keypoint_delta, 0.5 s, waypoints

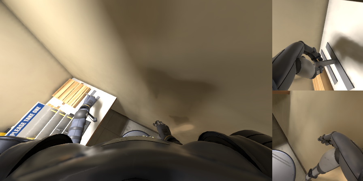R 140 685 59, -11 99 -6, -9 5 99, 96, tips 15 -12 123, 21 106 124, 4 106 125, -13 107 122, -28 104 102. L -392 721 313, -58 71 41, -55 4 -83, 9, tips 15 -34 124, 24 -59 125, 7 -58 125, -10 -41 66, -21 -39 59. Base. Camera 1584, 0 87 50, 100 0 0

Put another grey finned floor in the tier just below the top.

R500500500i500500500r500500500 L501499500505500508495501493t500496500i499506500m499506500r500500500l500500500 B500500500
